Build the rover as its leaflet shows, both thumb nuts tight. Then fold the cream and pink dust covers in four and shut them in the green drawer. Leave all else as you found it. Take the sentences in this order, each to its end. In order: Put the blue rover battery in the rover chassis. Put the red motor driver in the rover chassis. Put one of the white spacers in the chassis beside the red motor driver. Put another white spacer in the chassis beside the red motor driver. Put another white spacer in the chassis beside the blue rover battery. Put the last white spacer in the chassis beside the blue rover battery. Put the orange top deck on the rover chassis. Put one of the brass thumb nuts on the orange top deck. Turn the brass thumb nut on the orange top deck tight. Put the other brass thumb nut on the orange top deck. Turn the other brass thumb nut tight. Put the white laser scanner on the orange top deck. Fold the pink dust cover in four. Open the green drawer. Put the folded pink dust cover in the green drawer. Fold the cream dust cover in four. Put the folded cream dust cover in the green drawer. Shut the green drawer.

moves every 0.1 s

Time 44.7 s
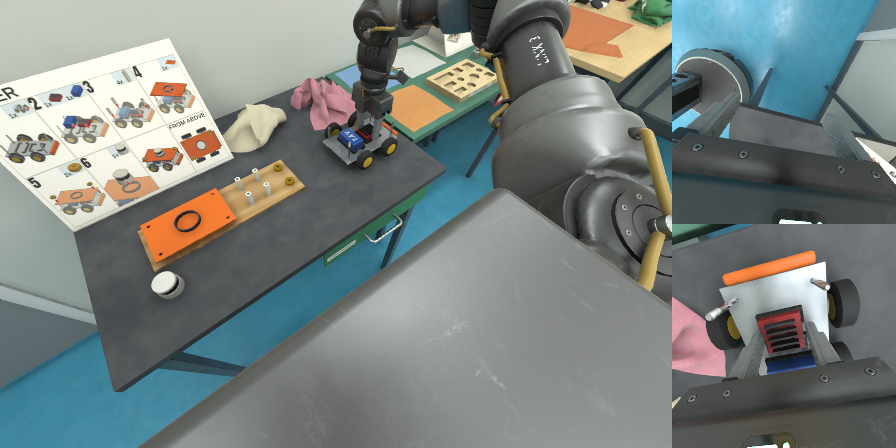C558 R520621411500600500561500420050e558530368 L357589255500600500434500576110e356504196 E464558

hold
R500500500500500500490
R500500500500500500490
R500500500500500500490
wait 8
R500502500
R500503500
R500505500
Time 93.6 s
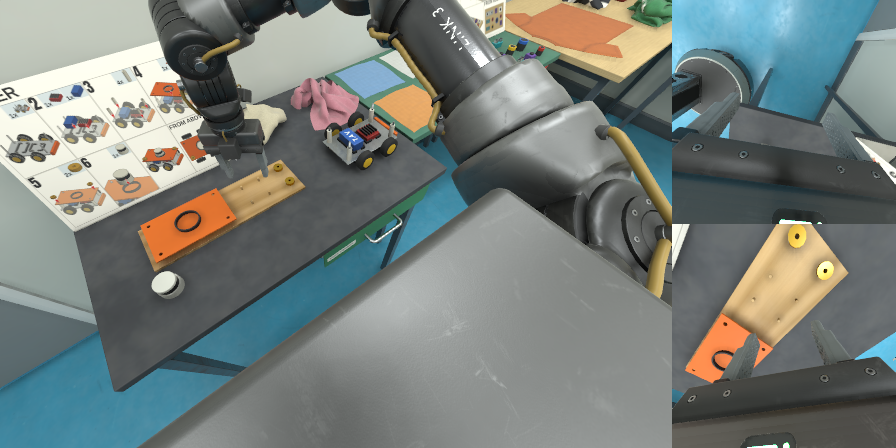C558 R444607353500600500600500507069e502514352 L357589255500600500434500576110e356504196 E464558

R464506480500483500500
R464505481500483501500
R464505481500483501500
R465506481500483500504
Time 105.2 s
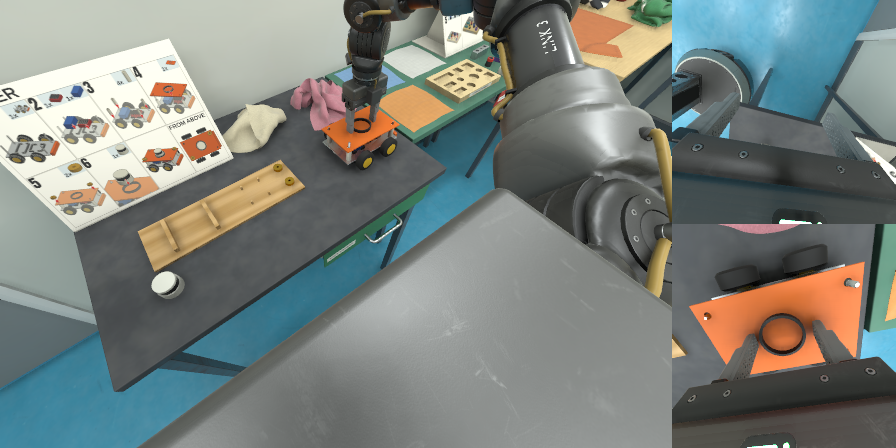C558 R514612407500600500580500561072e556523367 L357589255500600500434500576110e355504196 E464558

R496477498500498500497
R492475496500494500496
R485481493500489500500
R479491490500486500500
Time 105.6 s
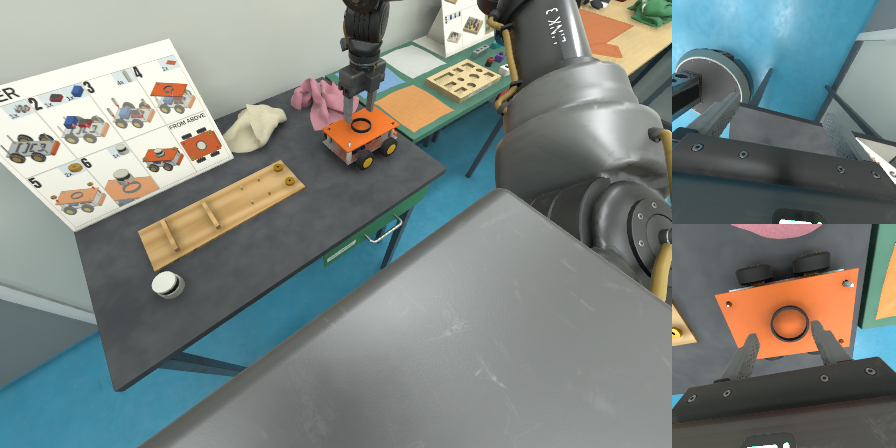C558 R511603406500600500574500567068e555518366 L357589255500600500434500576110e355504196 E464558

R476498488500484500500
R476500488500483500496
R475500488500482500500
R475500488500482500500
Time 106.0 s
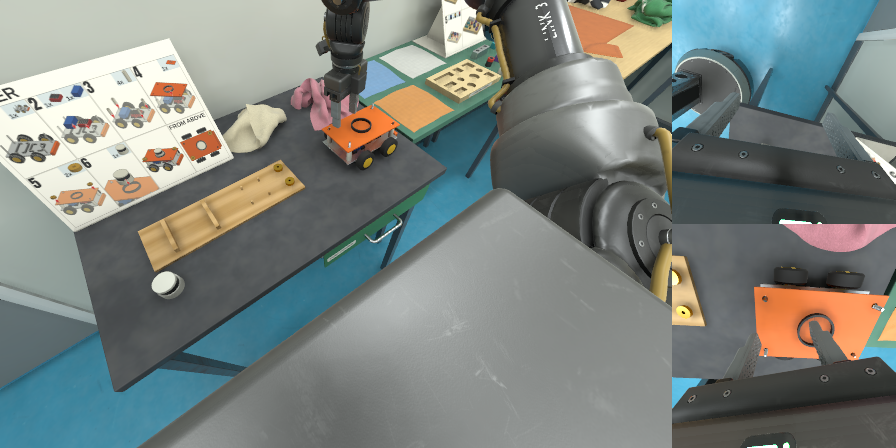C558 R501603401500600500556500583064e549516365 L357589255500600500434500576110e356504196 E464558

R475500488500483500500
R475500488500483500496e481493497
R475500489500482500500
R475500488500482500496
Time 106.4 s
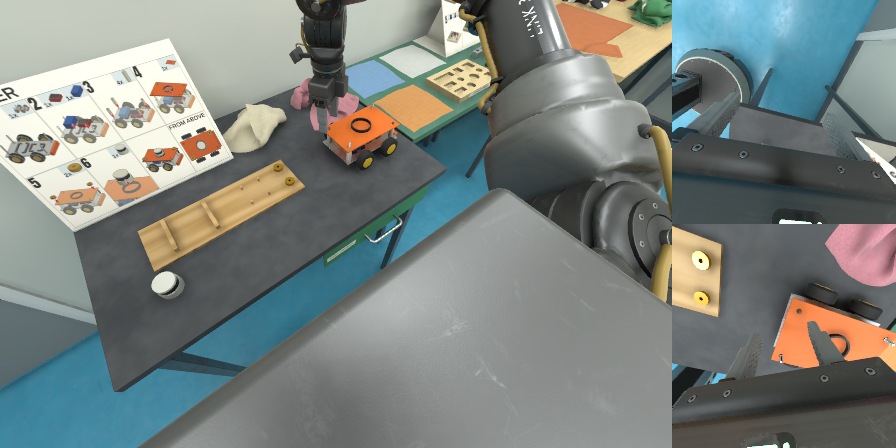C558 R491603396500600500533499594060e540514364 L357589255500600500434500576110e356504196 E464558

R474502488500483500500
R474505488500483500497
R472509489499482500500
R471512489499482500496e477513500
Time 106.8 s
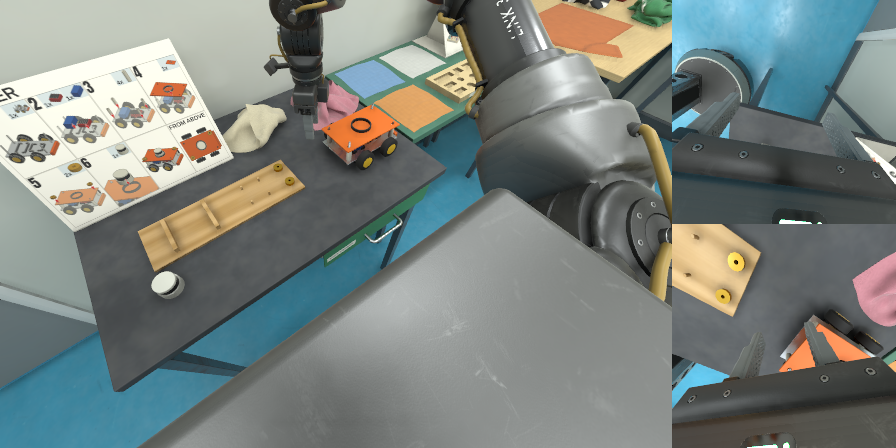C558 R480605391500600500509500600053e531514363 L357589255500600500434500576110e356504196 E464558

R470514488500482500500
R471515488500483501496
R471515488500483501500
R471516488500483500500
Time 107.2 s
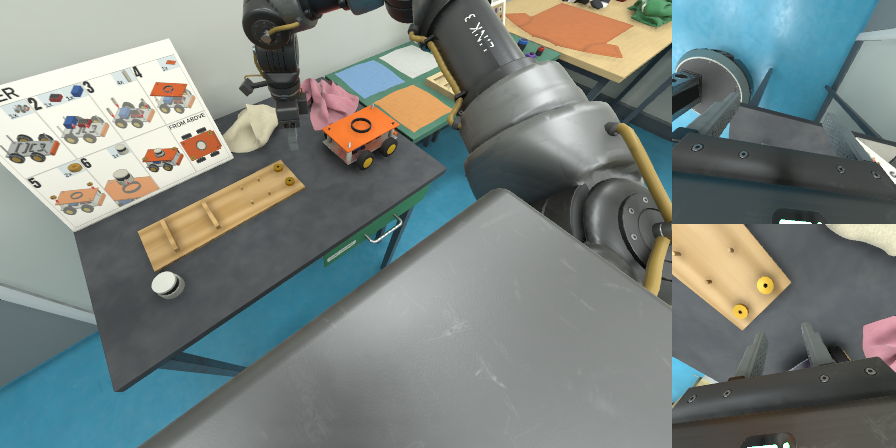C558 R467611386500600500483500599045e520519362 L357589255500600500434500576110e356504196 E464558

R472517489500484500500
R474519490500485500500
R481522492500490500500
R488525494500494501500
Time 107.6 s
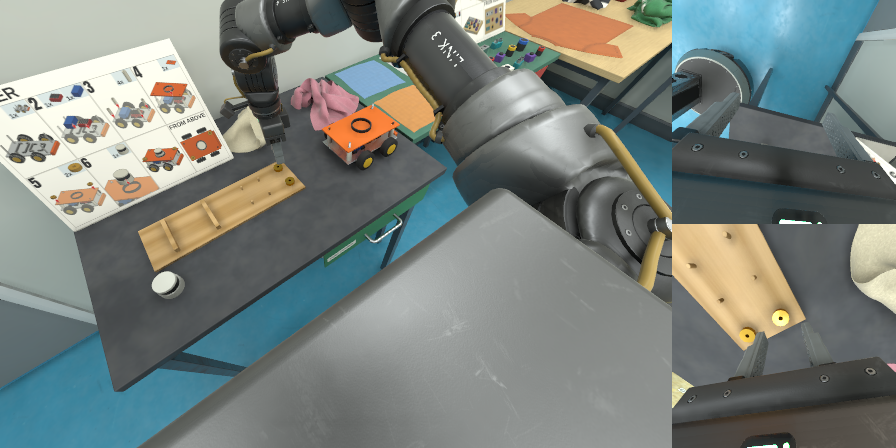C558 R458618382501600500464500593045e509524360 L357589255500600500434500576110e356504196 E464558

R495523497e497521503
R499519499e499518503
R500513500501500500500e500512502
R500508500
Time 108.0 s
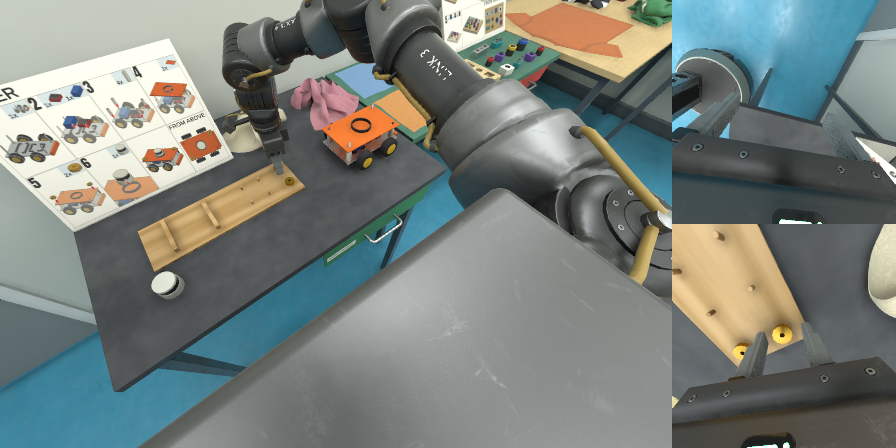C558 R455627381500600500461500592045e508531360 L357589255500600500434500576110e355504196 E464558

R500504500
hold
hold
R501500500500500500460
R500500500500500500460
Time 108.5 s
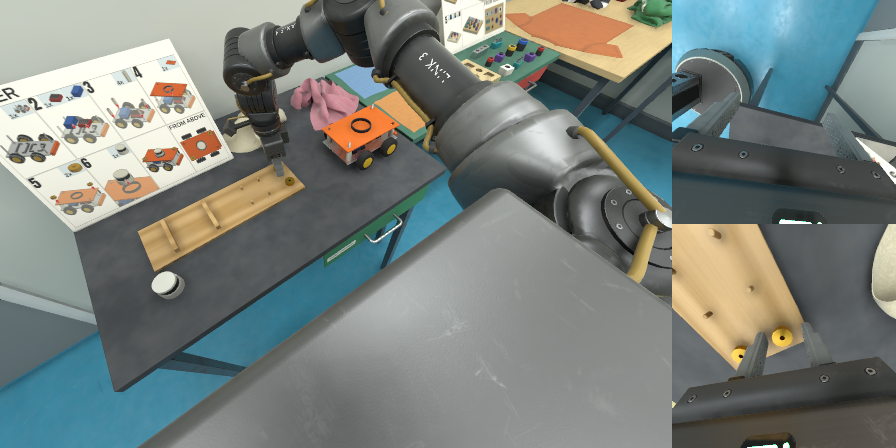C558 R456628381500600500461500592045e508532360 L357589255500600500434500576110e356504196 E464558

R500500500500500500460
hold
R500500499500500500470
hold
hold
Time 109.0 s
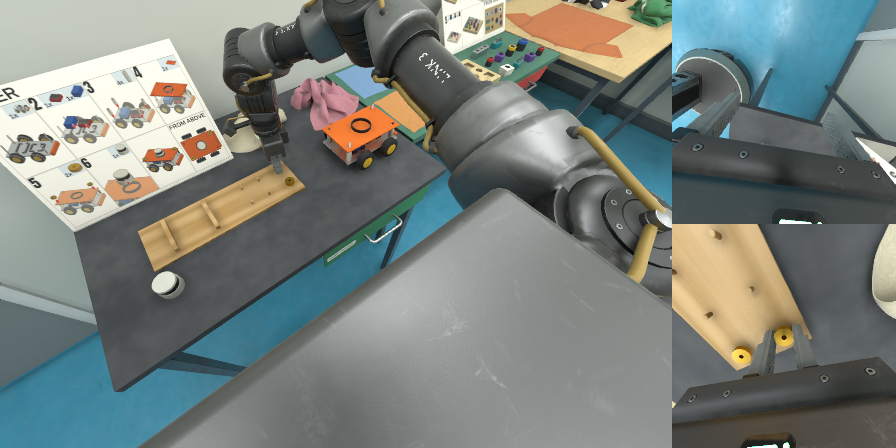C558 R455628381500600500461500592023e508532360 L357589255500600500434500576110e356504196 E464558

hold
R500495500
R501488500
R502480501
R504474503
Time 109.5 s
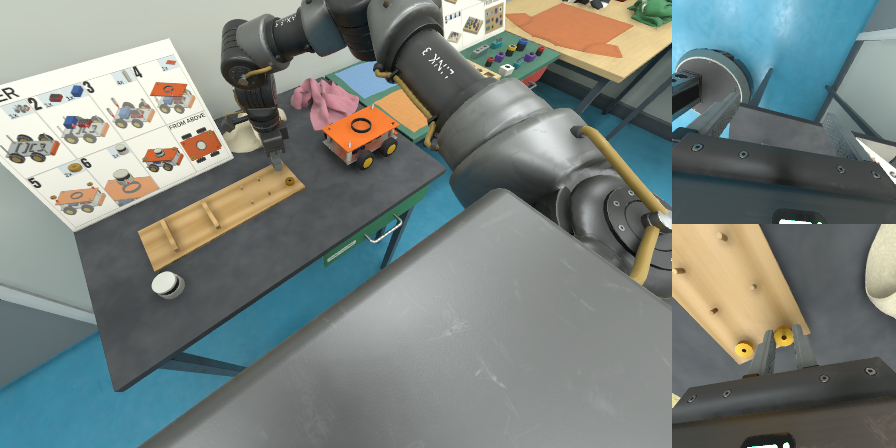C558 R456624381500600500461500592023e509529360 L357589255500600500434500576110e356504196 E464558

R510469507
R517466511
R522465515
R525465517
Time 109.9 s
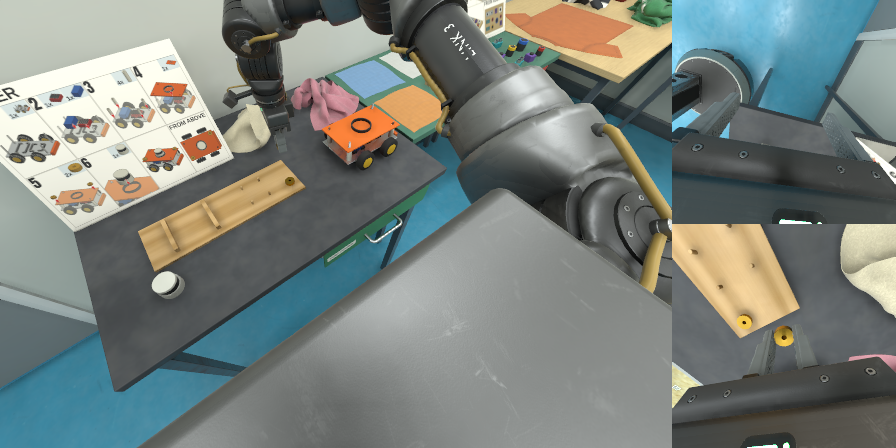C558 R462611385500600501461499592023e515520361 L357589255500600500434500576110e356504196 E464558

R528468518
R529473519
R533481522
R537489525
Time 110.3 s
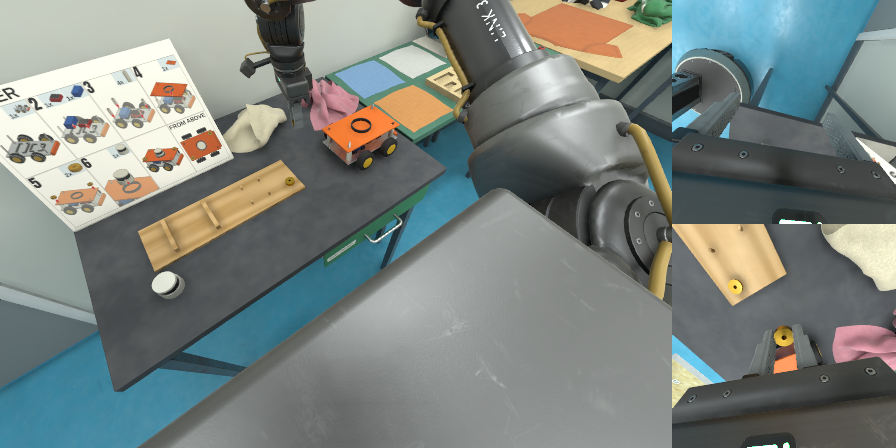C558 R474599393500600500461500592023e525513362 L357589255500600500434500576110e356504196 E464558

R538495526
R539497527
R538497526
R539497526
